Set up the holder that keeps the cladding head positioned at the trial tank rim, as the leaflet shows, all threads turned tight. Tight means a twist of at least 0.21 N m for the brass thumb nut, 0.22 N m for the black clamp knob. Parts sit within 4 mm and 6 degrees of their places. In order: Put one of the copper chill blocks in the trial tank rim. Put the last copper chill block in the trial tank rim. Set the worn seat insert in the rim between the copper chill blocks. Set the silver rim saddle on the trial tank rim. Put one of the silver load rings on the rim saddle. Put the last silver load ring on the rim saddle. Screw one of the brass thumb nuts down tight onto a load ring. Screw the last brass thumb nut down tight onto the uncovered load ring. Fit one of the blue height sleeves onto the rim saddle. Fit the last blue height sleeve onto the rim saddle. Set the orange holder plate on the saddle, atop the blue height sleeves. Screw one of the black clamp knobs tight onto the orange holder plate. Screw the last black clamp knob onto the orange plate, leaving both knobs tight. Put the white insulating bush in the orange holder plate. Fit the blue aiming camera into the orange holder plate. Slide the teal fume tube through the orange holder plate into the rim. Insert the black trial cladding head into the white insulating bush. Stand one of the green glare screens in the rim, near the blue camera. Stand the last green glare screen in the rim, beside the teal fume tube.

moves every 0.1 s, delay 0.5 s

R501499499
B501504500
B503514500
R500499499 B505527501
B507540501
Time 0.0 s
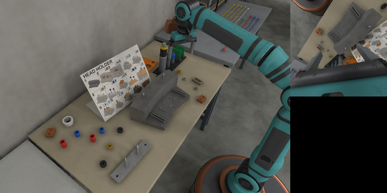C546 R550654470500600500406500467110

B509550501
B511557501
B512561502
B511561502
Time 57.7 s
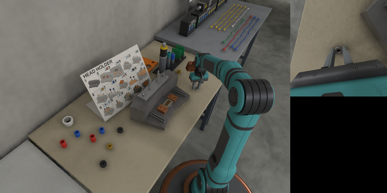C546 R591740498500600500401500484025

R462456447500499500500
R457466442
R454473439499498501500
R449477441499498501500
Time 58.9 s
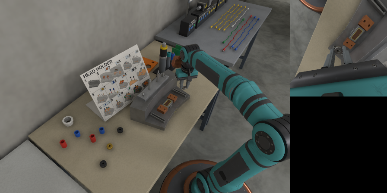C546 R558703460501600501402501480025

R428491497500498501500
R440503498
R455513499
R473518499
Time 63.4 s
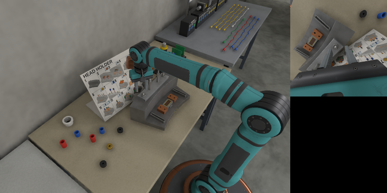C546 R499691445500600500407500464040

R462539444499462501500
R462540444499462501500
R463541444499463501500
R464542446499464501500
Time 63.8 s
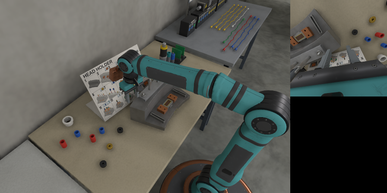C546 R487695428501600500429501430049

R468542451499467501500
R472540457499471501500
R479538466499478501500
R485535475499484501500
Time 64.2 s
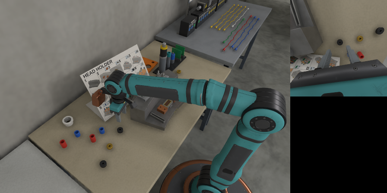C546 R474708409501600500467501406049

R491528485499491501500
R496520493
R499510497500498501500
R501505499500499500500
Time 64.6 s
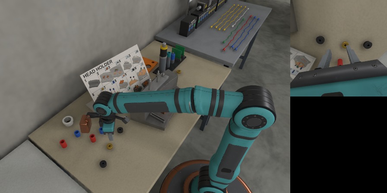C546 R463723393501600500505500400049

hold
hold
hold
hold
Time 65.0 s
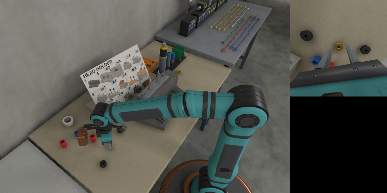C546 R459732388500600500516500401049

R501502499
R501507499
R501512499
R501514500
R501512500
R501508500
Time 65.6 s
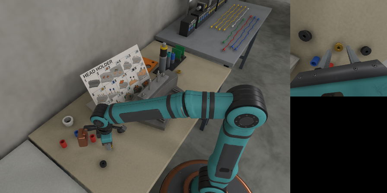C546 R459733388500600500517500401049

R501504499500500501500
R501501499500500501460
R502499499500500501460
R501499500500500500460
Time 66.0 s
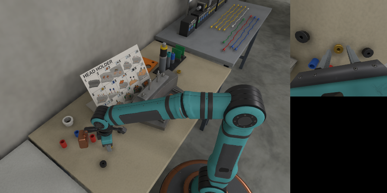C546 R459737387500600500517500401049

R501499500500500500490
R501498500500500500490
R501492500500500500490
R502484501500499500500
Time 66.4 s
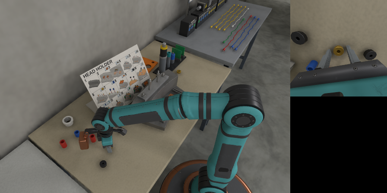C546 R459739388500600500517500401047

R506472507500495500500
R512461515501490500500
R520454527501482500500
R528452537500475500500
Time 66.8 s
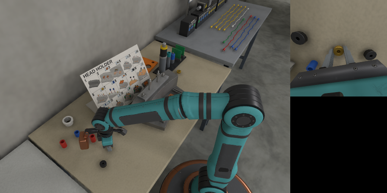C546 R459739388500600500517500401031

R534453546500469500500
R537456552500465500500
R540459555501463500500
R541461557501461500500
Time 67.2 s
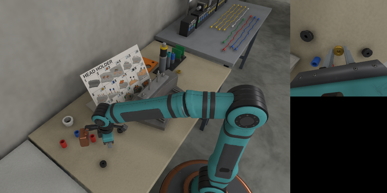C546 R461732390500600500522500402031

R542463558501461499500
R541464558501461499500
R541465558501462499500
R541467556501462499500
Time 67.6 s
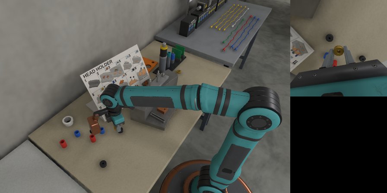C546 R471716404499600499553500415031

R538473551501465499500
R533480546501469499500
R527492537501476499500
R520500528501481499500
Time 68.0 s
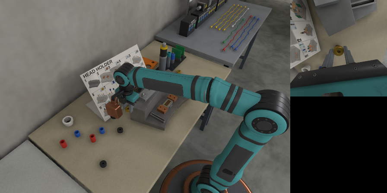C546 R485703424499600499586500449031

R513508517501488500500
R507510508
R503508503
hold
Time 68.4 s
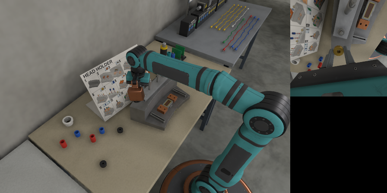C546 R497694442499600499599501489031

R501501500
hold
hold
hold
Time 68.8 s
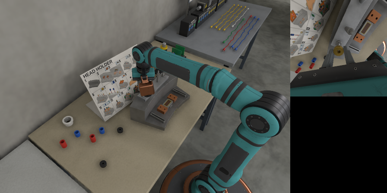C546 R503696450499600499600501506031

R500503499500500499500
R500507499501500499500
R500510499
R501510499
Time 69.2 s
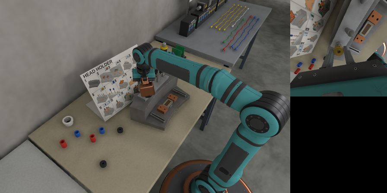C546 R503697450499600500600501507031

R501509499
R501508500
R501506500
hold
hold
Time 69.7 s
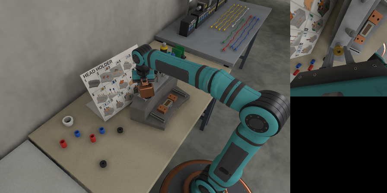C546 R503699450501600500600499506031

R501500500500523500500
R501500500500546500500
R501500500500563500500
R501500499500568500500
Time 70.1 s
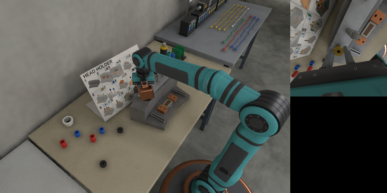C546 R503702450500600500600500507031

R501500499500569500500
R501500499500569500500
R501500499501569500500
R501500499501569500500
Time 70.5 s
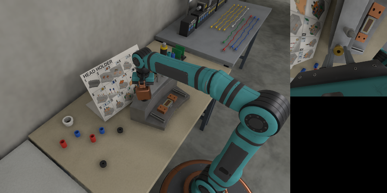C546 R503702450500600500599500484031

R501500499501569500500
R501500499501569500500
R501500499501569500500
R501500499501569500500
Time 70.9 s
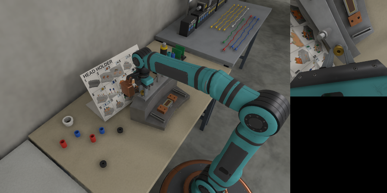C546 R503703450500600500557500418031

R501500499501569500500
R501500499501569500500
R501500499501569500500
R501500499500569500500
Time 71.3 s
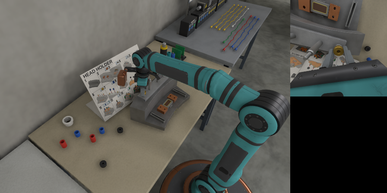C546 R503703450500600500478500403031

R501500499500569499500
R501500499500569499500
R501500499500569499500
R500500499500569500500
